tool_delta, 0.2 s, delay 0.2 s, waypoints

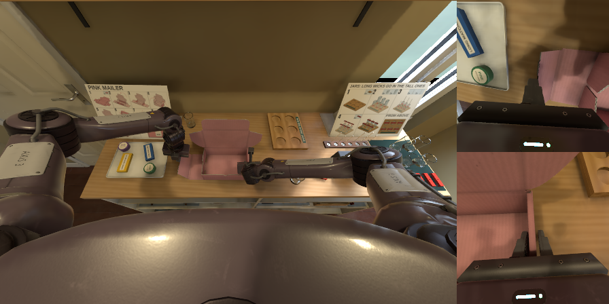R 105 733 349, 7 79 60, 100 -9 0, 20. L -253 688 351, -20 98 0, 98 20 -1, 0. Base. Head 0 60. Camera 763, 0 87 50, 100 0 0

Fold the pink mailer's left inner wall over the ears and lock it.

R495498509500504502500 L501470535498500501500 B500500500 E501500
